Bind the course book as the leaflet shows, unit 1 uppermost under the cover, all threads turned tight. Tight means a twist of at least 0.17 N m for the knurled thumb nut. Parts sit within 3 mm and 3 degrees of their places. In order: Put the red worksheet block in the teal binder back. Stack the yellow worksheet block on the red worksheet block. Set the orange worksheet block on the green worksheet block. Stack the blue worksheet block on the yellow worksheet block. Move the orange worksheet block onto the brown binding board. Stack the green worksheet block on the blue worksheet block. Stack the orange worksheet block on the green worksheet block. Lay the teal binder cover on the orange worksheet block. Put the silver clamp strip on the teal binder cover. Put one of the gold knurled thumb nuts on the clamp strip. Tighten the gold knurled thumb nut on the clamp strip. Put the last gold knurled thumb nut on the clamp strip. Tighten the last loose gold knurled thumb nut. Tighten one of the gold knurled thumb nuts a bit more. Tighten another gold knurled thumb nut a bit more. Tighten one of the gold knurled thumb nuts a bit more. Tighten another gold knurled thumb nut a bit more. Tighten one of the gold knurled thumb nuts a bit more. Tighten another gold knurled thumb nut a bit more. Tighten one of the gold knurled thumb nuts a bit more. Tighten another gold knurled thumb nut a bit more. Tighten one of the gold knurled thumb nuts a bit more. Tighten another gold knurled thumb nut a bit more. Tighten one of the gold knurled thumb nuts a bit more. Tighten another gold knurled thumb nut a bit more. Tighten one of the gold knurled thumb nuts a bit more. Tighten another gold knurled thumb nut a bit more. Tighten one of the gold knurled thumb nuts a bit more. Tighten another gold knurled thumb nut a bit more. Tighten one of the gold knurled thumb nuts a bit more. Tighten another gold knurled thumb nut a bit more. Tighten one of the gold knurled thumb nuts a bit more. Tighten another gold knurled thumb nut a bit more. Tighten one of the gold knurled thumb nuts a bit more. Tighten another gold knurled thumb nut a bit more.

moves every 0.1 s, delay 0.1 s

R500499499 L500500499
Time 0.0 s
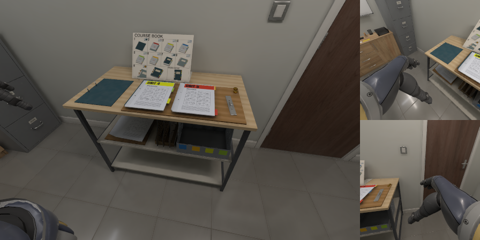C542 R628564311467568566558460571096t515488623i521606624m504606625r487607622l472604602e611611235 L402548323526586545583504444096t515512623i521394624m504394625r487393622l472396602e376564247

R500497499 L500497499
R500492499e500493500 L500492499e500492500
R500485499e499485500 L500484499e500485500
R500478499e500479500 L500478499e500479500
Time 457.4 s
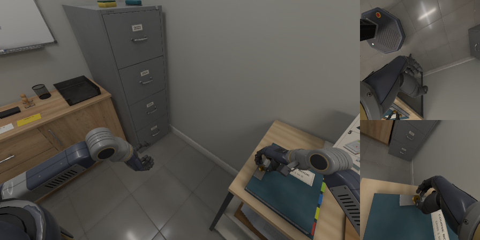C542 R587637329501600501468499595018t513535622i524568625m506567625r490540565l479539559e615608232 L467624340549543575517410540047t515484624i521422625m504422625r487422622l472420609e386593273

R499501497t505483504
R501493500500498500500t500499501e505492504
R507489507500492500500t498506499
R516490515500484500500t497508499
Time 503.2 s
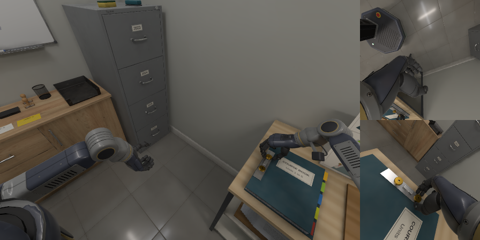C542 R601638343500600500417500555022t515528624i524565625m507565625r490540566l478540559e617593256 L466624340549543575517410540047t515484624i521422625m504422625r487422622l472420609e386593272

Rt500501500i499500500m500499500
Rt501514496i499494498m499494497r500500499l500500499
Rt503527490i498488496m499488494r500500497l500500497
Rt505535484i498483493m499483491l501500497
Rr500500497
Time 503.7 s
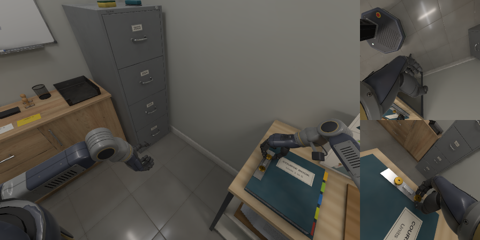C542 R601639343500600500417500555017t514531624i524563625m506563625r490540564l478540557e617593256 L466624340549543575517410540047t515484624i521422625m504422625r487422622l472420609e386593272

Rt505534485i497483494m499483492r500500497l501501498
Rl500501498
Rr500500497l500500498
Rt505533485r500500497l500500498
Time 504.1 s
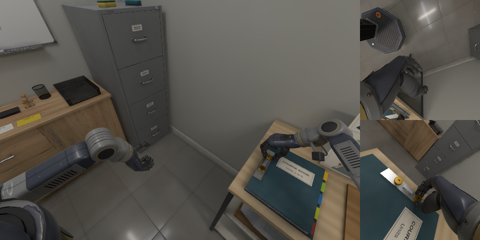C542 R601639343500600500417500555016t514531624i524562625m507562625r490540561l479540554e617593256 L466624340549543575517410540047t515484624i521422625m504422625r487422622l472420609e386593272

R499499499500502500500
R499499499500517500500t505532486i497485494m499484493r500501498l500501498
R500500499500534500500e505510472
R500500498501542500500t507531487m499485494r500501498
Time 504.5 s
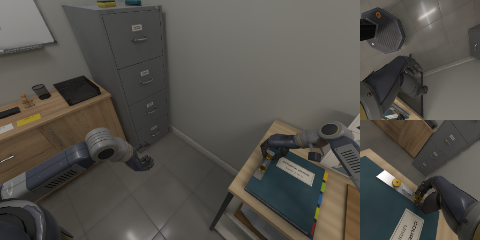C542 R601639343500600499433500575015t511532624i525562625m506561625r490541558l478541552e618596250 L466624340549543575517410540047t515484624i521422625m504422625r487422622l472420609e386593272

R499500498500543499500t509530488m499486494l500501499
R499500499500544500500t512529488i497486495r499501499
R500500500500541500500t513528489i497488496e500504491
R501499500501526500500t516527490r500502499
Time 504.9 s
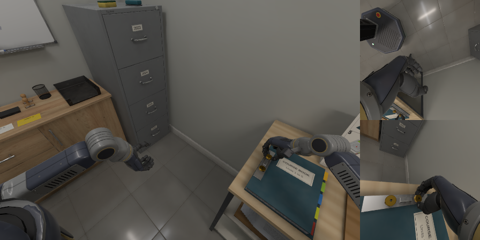C542 R601639343500600500490500600012t507534623i525561625m506561625r490542556l478542551e619599242 L467624340549543575517410540047t515484624i521422625m504422625r487422622l472420609e386593273

R499499499t517525490i496486495m499487494
Rt517524490m499490495
Rt515522491m500495497
Rt509515495i498487496m500503502
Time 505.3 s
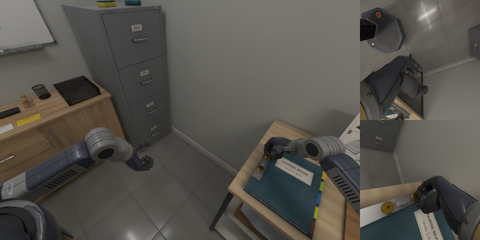C542 R601638343500600501498499600007t513535623i524564626m505550620r490543556l478542551e618599241 L466624340549543575517410540047t515484624i521422625m504422625r487422622l472420609e385593273

Rt502505499i499495499m500503502
R497500499499500501500t499499500i500499500m500502501
Rt499498500i500501500m500502500
R498500499t500497500i500503500m500504500
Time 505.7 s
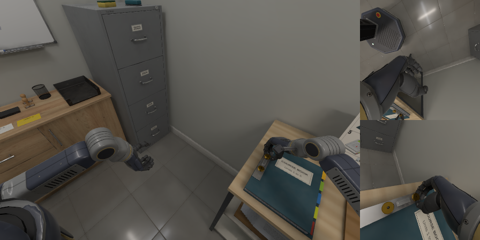C542 R601638343500600501499499600011t511534623i524565626m505553622r490543556l478542551e619599241 L466624340549543575517410540047t515484624i521422625m504422625r487422622l472420609e386593273

Rt501496500i500504499m500505500
Rm500505501
hold
R500499499t500499500i500499500m500502500
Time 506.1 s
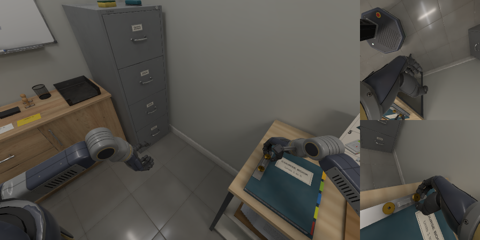C542 R601639343500600500499500600019t512530623i524569625m505559622r490543556l478542551e619599241 L467624340549543575517410540047t515484624i521422625m504422625r487422622l472420609e386593273

R500496499
R500492499500499500500m500499500
R497489496500494500500t501499501i500499500m500503502r500498504l501498502
R494488493500487500500t502498501m501505503r500499504l500499503
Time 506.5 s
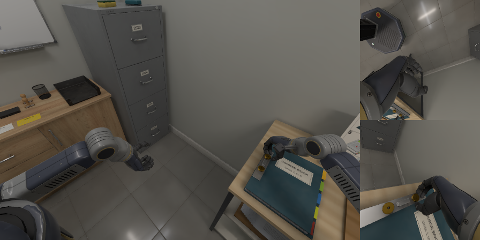C542 R600636343500600500495500600020t512529623i524568625m505560623r490542557l478542551e619598241 L467624340549543575517410540047t515484624i521422625m504422625r487422622l472420609e386593273

R490492489500475500500t503498501m501506502r500498507l501498506
R486496485500465500500l500499503e503494498
R484499482500460500500m500502501r499500503l501498503e502495501
R483500481500459500500r500500502l500499503e500497507
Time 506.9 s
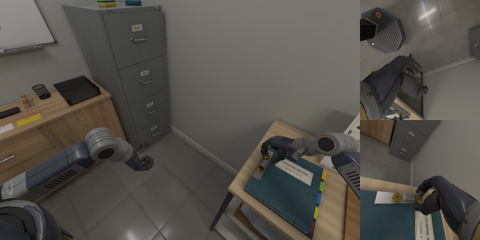C542 R596634338500600500457500590024t514527624i524567625m506566625r490540563l479540556e620596240 L467624340549543575517410540047t515484624i521422625m504422625r487422622l472420609e386593273

R483500482500458500500r500500502l500500502e499498513
R484500483500460500500l500500502e499496517
R487500486500468501500i500499500r500500501e499495516
R491499490500478501500
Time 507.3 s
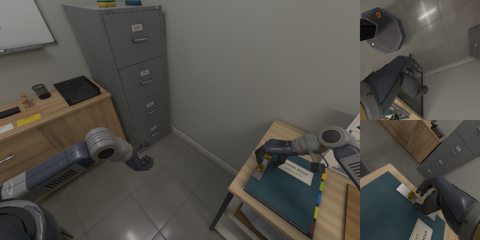C542 R588634330500600501411500546025t515527624i524567625m506566625r490541565l479539559e620594246 L466624340549543575517410540047t515484624i521422625m504422625r487422622l472420609e386593273

R495499494499488500500
Rm500501500
hold
hold
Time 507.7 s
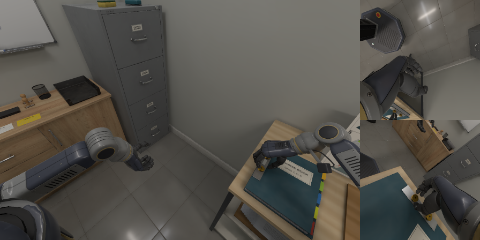C542 R587634329500600500407500536025t515527624i524566625m506567625r490541566l479539559e620594248 L467624340549543575517410540047t515484624i521422625m504422625r487422622l472420609e386593273

R498505499500494500500
R496509498501489500500
R496510498500492500500
R498508498500497500500
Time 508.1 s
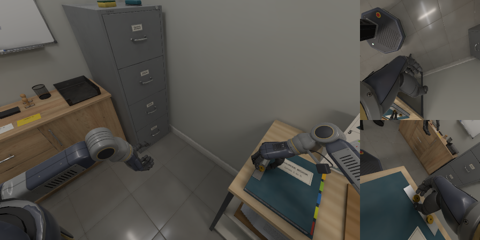C542 R586637328500600500403500526025t515527624i524566625m506567625r490541566l479539559e619595250 L467624340549543575517410540047t515484624i521422625m504422625r487422622l472420609e386593273

R499504499500499500500
R500501499
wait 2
Rt500505500i500495500m500495500
hold
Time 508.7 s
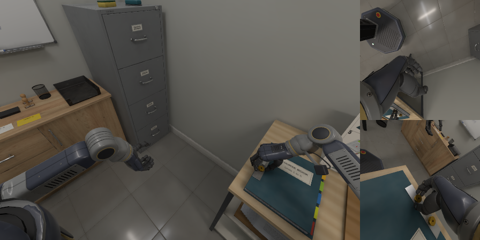C542 R586638328500600500403500525023t515528624i524565625m506566626r490541566l479539559e619595250 L467624340549543575517410540047t515484624i521422625m504422625r487422622l472420609e386593273

Rt500505500i500495500m500495500
Rt501501500i500499500m500499500
Rt502514496i499494498m500493497r500500499l500501499
Rt503527490i497488496m499487494r500500497l501501498
Rt504535484i497483493m499483491l501501497
Rr500500497
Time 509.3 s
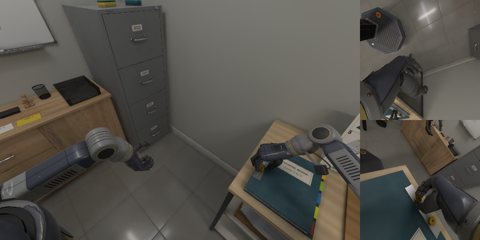C542 R586638328500600500403500525016t514531624i524562625m506563625r490541564l479540558e619595250 L466624340549543575517410540047t515484624i521422625m504422625r487422622l472420609e386593273

Rt505534485i497483494m500482492r500500497l500500498
Ri497483494l500500498
Rt505533485i497484494m499483492r500500497l500500498
Rt505531486i497485494m499484492l500501498
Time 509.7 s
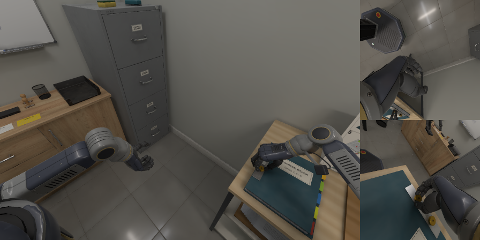C542 R586638328500600500403500525015t514531624i524561625m507563625r490541561l479540555e619595250 L466624340549543575517410540047t515484624i521422625m504422625r487422622l472420609e386593273

Rt504529488i497487495m499485493r500501497l500501498
Rt504527489m500486494l500501498
R500499499500509500500i497488495l500501498
R500500499500527500500t504526490m500487494r499501498e502508477
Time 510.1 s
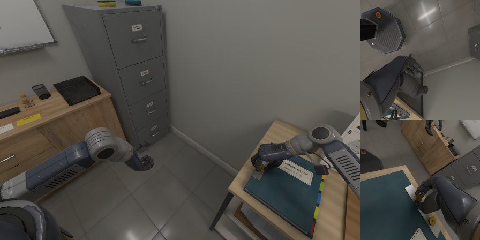C542 R586638328500600500403500525015t514531624i525561625m506562625r490541558l478541553e619595250 L466624340549543575517410540047t515484624i521422625m504422625r487422622l472420609e386593273

R500500499500539500500l500501499
R501500499501543500500t507526490i498489496r499501499
R501500500501544500500t507526490m499484493e498510472
R502500501500544500500t508528489i498490496m499482492r500501500
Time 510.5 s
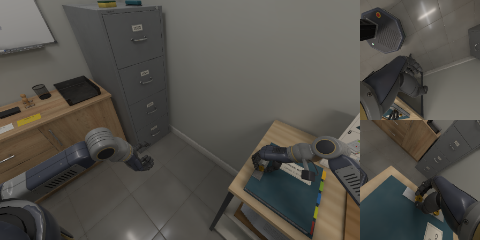C542 R585639328500600500427500568015t512532624i524559624m506565626r490542556l478542551e619600238 L467624340549543575517410540047t515484624i521422625m504422625r487422622l472420609e386593273

R502500501500534500500
R502499500500517500500t512528489i497489496
hold
Rt515527489i496488495
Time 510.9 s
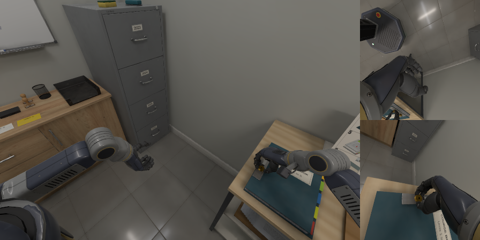C542 R586638328499600500466500594014t508533623i525560625m506563625r490543556l478542551e618603232 L467624340549543575517410540047t515484624i521422625m504422625r487422622l472420609e386593273

hold
Rt508514496i498494498m500491497
Rt499500500i501500500m500499500
R501500499t499499500i500501500m500501500
R501500499t500498500i500503500m500503500
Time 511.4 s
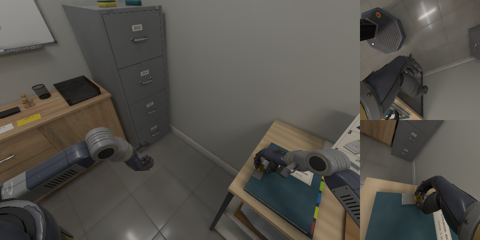C542 R586638328499600500466500594016t507531623i526560625m506564626r490543556l478542551e618603232 L467624340549543575517410540047t515484624i521422625m504422625r487422622l472420609e386593273

Rt501497500i499504500m500504500
Rm500503500
hold
Rm500502500
